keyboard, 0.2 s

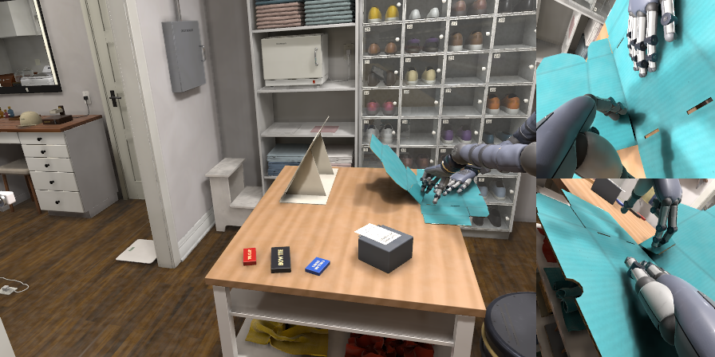R 721 725 1499, -27 94 -19, -86 -32 -39, 30, tips 55 104 75, 27 143 97, 5 153 102, -18 145 98, -40 122 85. L 561 635 1376, -41 91 -3, -6 -6 -100, 96, tips 15 12 123, 24 -105 124, 7 -106 126, -10 -40 67, -21 -39 60. Base. Camera 1523, -3 36 93, 100 7 0

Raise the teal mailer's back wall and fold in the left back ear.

R> x15 middle 0 -1 2 L> f4 w7 q1 j2 index -1 0 0
